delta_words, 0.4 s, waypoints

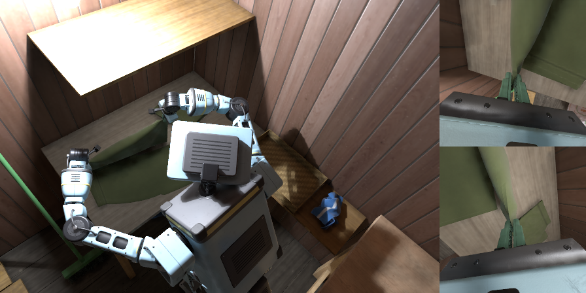R -148 1187 997, -23 93 30, -54 -37 75, 5. L -515 1297 764, -24 91 34, 52 42 -74, 8. Base. Camera 1446, 9 81 58, 99 -11 0

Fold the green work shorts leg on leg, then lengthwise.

R right 30 down 20 near 40 tipnear 3 tipright 2 close 2 L right 15 down 10 near 25 tipaway 0 close 3 B500500500
